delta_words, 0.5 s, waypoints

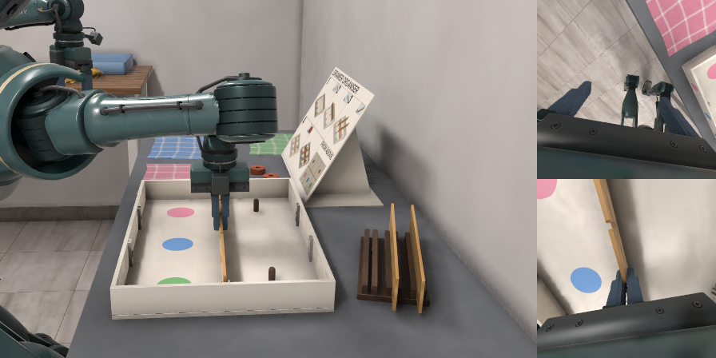R -85 475 1127, 1 100 1, 99 -1 10, 5. L -457 296 1453, 0 100 0, 73 0 -69, 110. Base. Camera 1321, 1 32 95, 100 -2 0

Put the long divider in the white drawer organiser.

R right 1 down 2 near 1 tipnear 1 open 29 L right 1 tipaway 0 B500500500
